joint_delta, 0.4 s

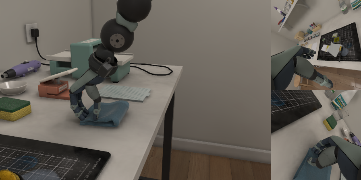R joints 115 17 14 86 35 -1 23, 568 -326 24, -11 10 -99, 69 -71 -14, 20, tips 12 23 104, 17 55 105, 3 56 105, -11 56 102. L joints 138 -14 63 55 71 -26 -19, 557 -70 371, 0 0 -100, -100 0 0, 81, tips 13 10 103, 18 -89 104, 3 -89 105, -11 -90 102. Torso joints 719. Camera 747 209 275, -47 -82 -32, -87 49 1

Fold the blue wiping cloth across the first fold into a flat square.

R550506495540504501488507t500495500i500506500m500506500r500505501 L501501501502500501501500
